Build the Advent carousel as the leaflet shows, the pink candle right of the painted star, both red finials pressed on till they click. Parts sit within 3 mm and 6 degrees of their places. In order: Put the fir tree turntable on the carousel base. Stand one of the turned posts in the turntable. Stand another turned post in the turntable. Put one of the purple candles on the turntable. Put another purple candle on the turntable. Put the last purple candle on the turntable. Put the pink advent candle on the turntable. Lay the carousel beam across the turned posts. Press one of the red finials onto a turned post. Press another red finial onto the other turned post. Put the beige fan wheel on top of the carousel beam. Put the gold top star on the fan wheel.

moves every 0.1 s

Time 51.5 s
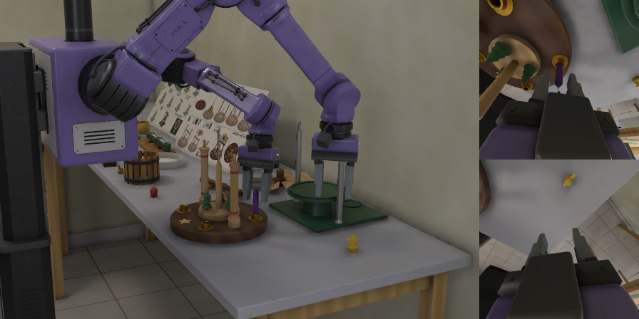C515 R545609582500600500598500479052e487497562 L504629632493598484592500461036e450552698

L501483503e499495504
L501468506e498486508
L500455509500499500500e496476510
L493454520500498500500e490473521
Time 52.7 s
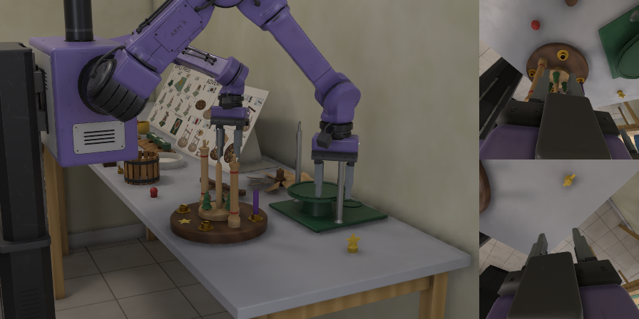C515 R545609582500600500598500479052e487497562 L486610668496599483596499473036e422541732

L467502560500494501500e444503530
L466503559500493501500e443505525
L466503559501493501500e443507520
L465503558500493501500
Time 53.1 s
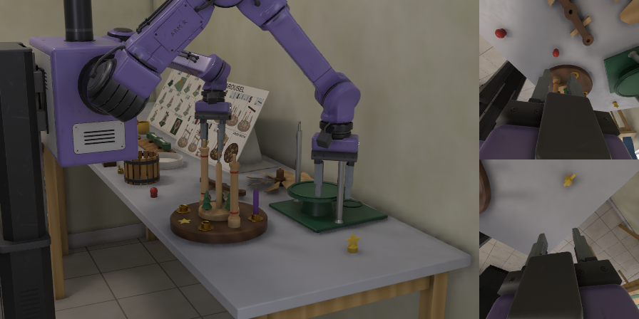C515 R545609582500600500598500479052e487497562 L472610692498598483598499483036e401542742

L463503558500494501500
L462503557500494501500
L461502556501494501500
L460502555501493501500
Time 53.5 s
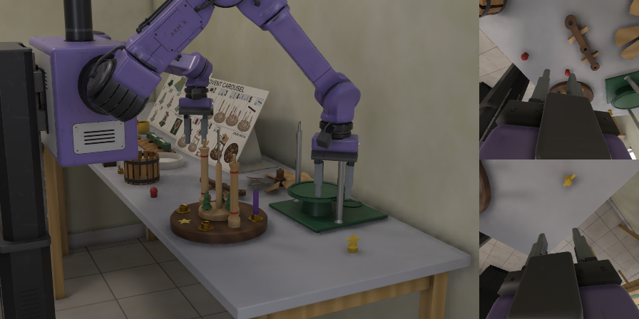C515 R545609582500600500598500479052e487497562 L459611713499598482600499490036e379545744

L459502554500493501500
L458503554500493501500
L456503553500494501500
L455503552501494501500
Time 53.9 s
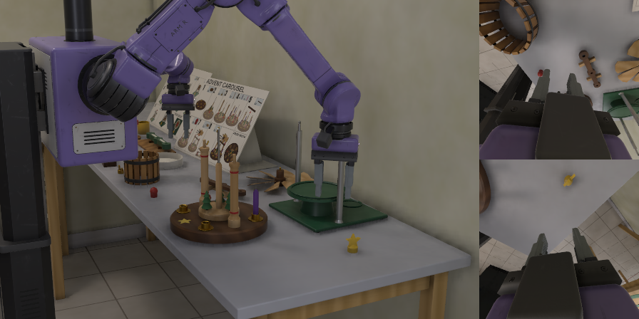C515 R545609582500600500598500479052e487497562 L444612732501598482600499499036e360549741

L454502551501493501500
L454503550501493501500
L453503550500493501500e468506484
L452503549500494501500
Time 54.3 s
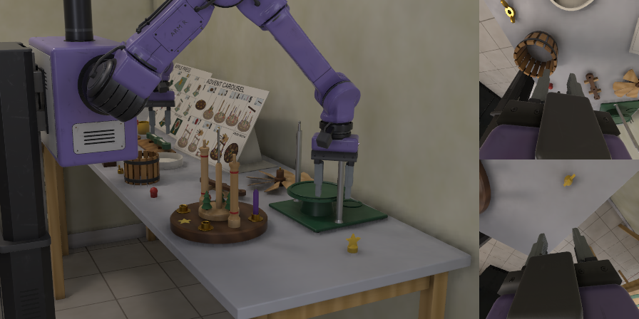C515 R545609582500600500598500479052e487497562 L428612750502598483600499507036e346553735

L450502548500493501500
L449502547501493501500
L449502546501493501500
L449502546500494501500
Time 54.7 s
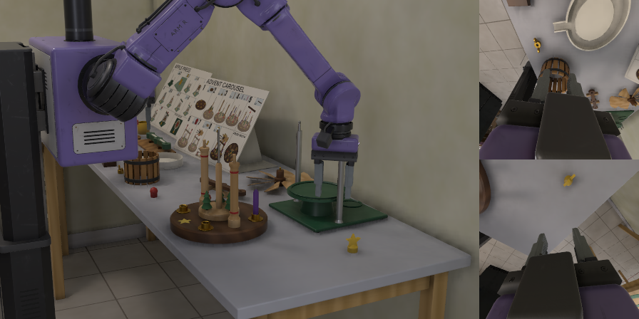C515 R545609582500600500598500479052e487497562 L412613764503598483599499515036e338554730

L450502546500494501500
L450503546500493501500
L450503546501493501500
L449504546501494500500
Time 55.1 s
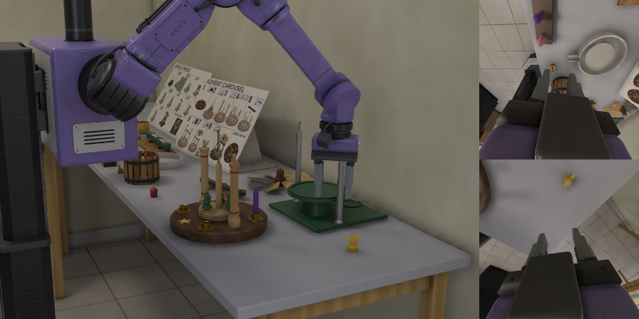C515 R545609582500600500598500479052e487497562 L392614783504598482597500524036e336555728

L450505545501495500500
L458510538501496500500
L472516525501497501500
L486517513
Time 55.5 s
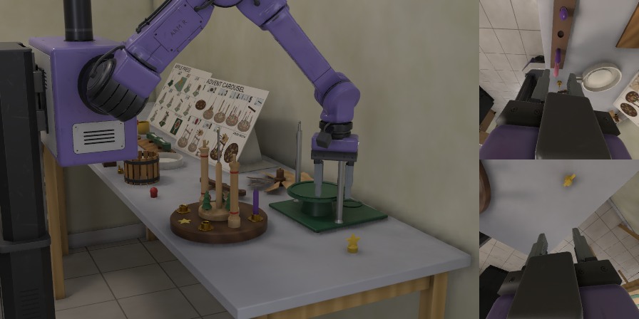C515 R545609582500600500598500479052e487497562 L376617796506598483596499529036e338555730

L494511505
hold
hold
hold
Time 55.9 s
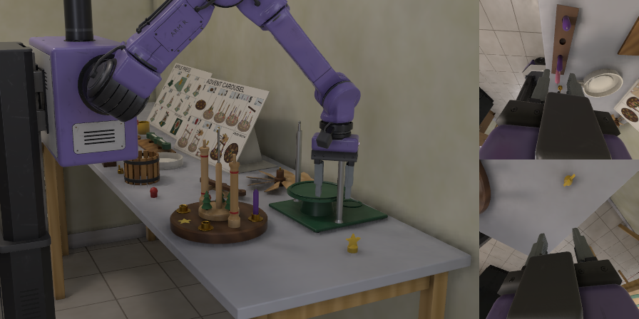C515 R545609582500600500598500479052e487497562 L375620798505599484596500530036e339555730

hold
L501510498
L502521495e500505500
L502529494e500507499
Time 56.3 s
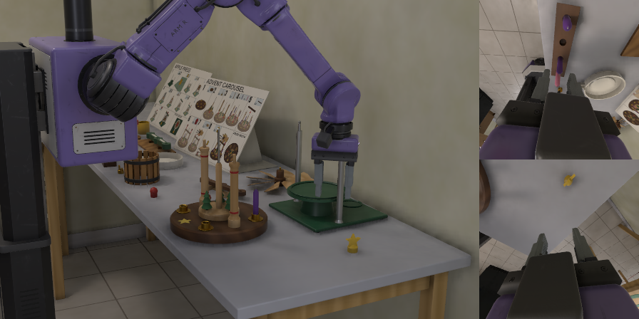C515 R545609582500600500598500479052e487497562 L375624797505599484596500530036e339555730

L502530494
L501527495
L501521496
L501512498
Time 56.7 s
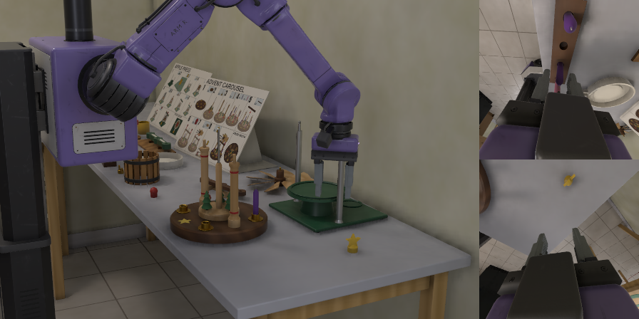C515 R545609582500600500598500479052e487497562 L376634795505599484596500530036e339557730

hold
hold
hold
L500500500500500500464
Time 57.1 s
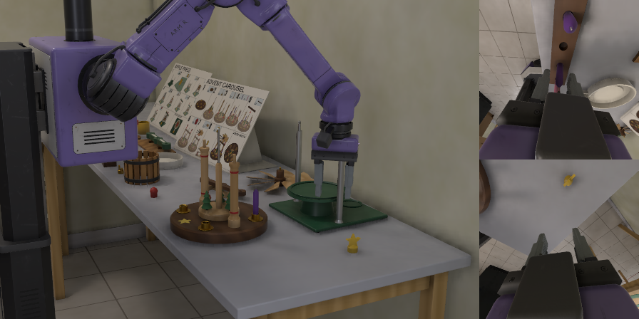C515 R545609582500600500598500479052e487497562 L376634795505599484596500530034e340557730

hold
hold
hold
L500498500
L499489500
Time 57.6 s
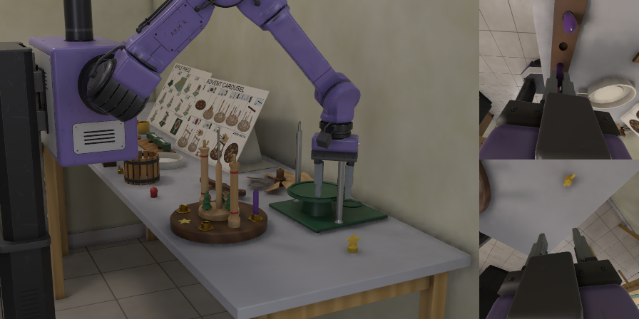C515 R545609582500600500598500479052e487497562 L376634795505599484596500530012e340557730

L500478499
L501462498
L503450496499502500500
L508442490499504500500
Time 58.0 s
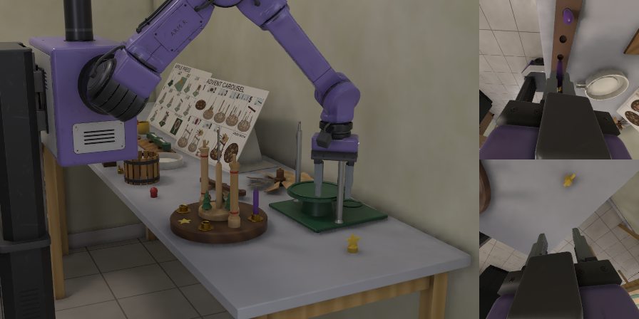C515 R545609582500600500598500479052e487497562 L376622795505599484596500529012e337556728

L515442481499505500500
L524450471499506500500
L531460462499507500500
L537471455499507500500
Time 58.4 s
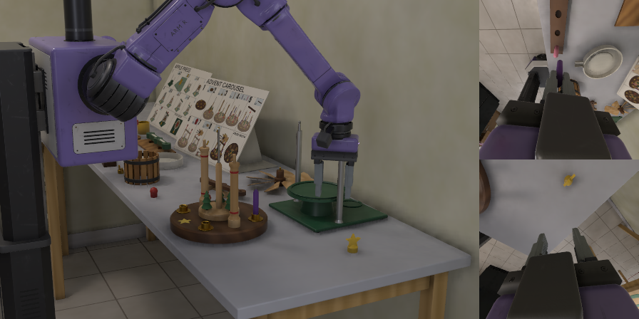C515 R545609582500600500598500479052e487497562 L384604786504599484597499522012e333554726

L540481451499507500500
L542489449499507500500e499499499
L543495448499507500500e501500501
L544498448499507500500e504500504
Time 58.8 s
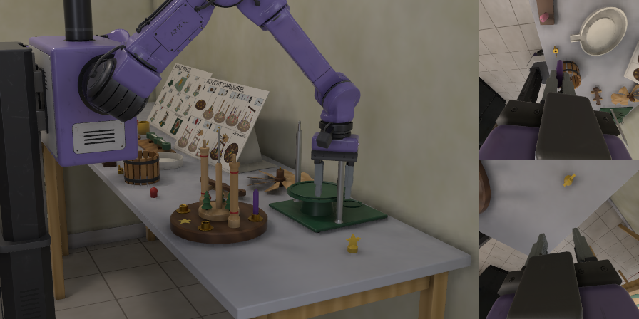C515 R545609582500600500598500479052e487497562 L398598768502599484599500514012e332553725

L544500448499507500500
L544500448499507500500
L543500447499507500500
L543500447499507499500
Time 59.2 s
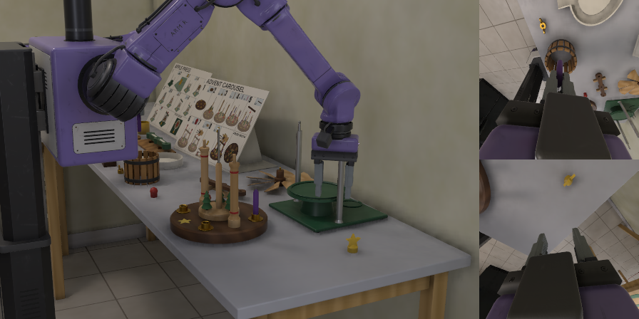C515 R545609582500600500598500479052e487497562 L414598750500599484600501505012e336552728

L543500447499507499500
L543501447499507499500
L544500447499507500500
L544500447499507500500
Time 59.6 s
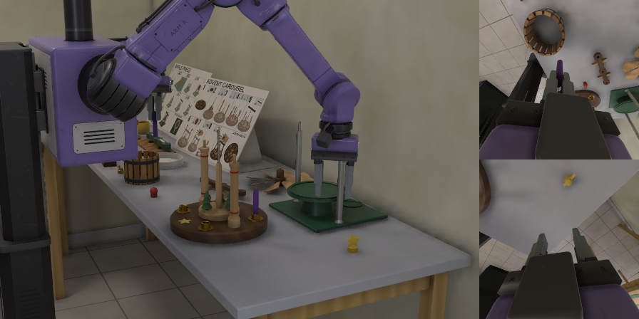C515 R545609582500600500598500479052e487497562 L428598734499599484600500498012e346550735

L543500447499507500500
L543500448499507499500
L543500448499507499500
L543500447499507499500
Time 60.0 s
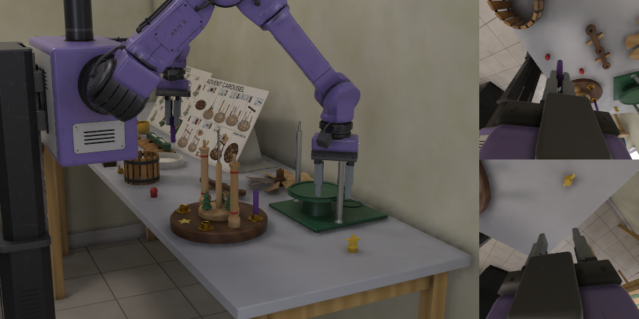C515 R545609582500600500598500479052e487497562 L445598713497599483599501488012e365547743

L543500447499507499500
L543500447499507499500e567492501
L543500447499507499500e567494496
L543501447499507499500e568497490
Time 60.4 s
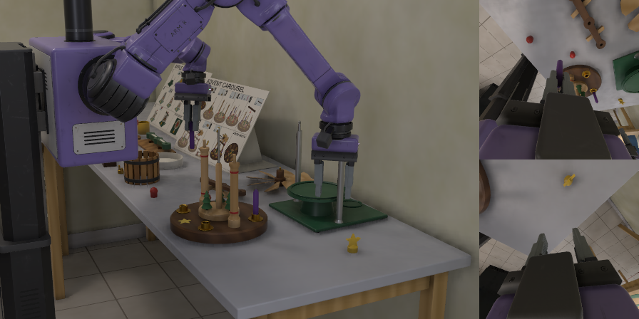C515 R545609582500600500598500479052e486497562 L461598695496599483598500479012e389544744

L543502448500507499500e569497483
L543504448500507499500e566497478
L543507448499507499500e563500473
L541515449499507499500e558507470
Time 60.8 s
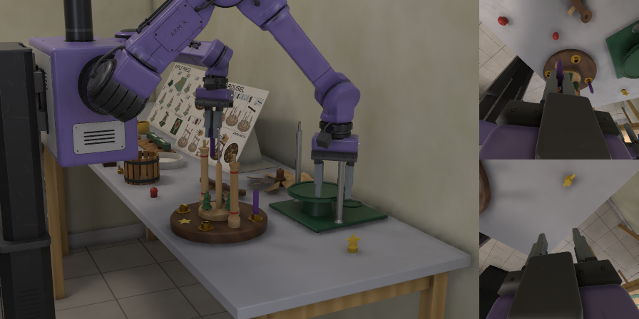C515 R545609582500600500598500479052e487497562 L476600676494599484595501470012e413542737

L538524453499507499500e551513469
L527538467500506499500e537521475
Re500500499 L515548481500504499500e521527484
L505548493500503499500e508527493
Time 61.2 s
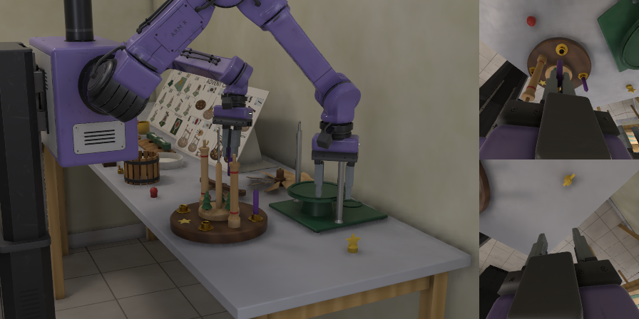C515 R545609582500600500598500479052e487497562 L487611663493599484593501463012e428549728

L501537498e502522497
L500521500e499512500
Le500505500
hold
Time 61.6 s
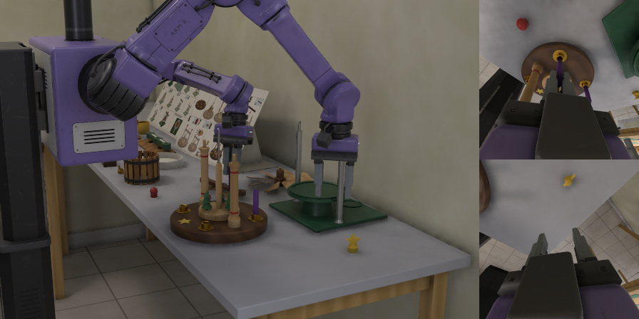C515 R545609582500600500598500479052e487497562 L487621663494599484592500462012e429554727

hold
hold
hold
hold
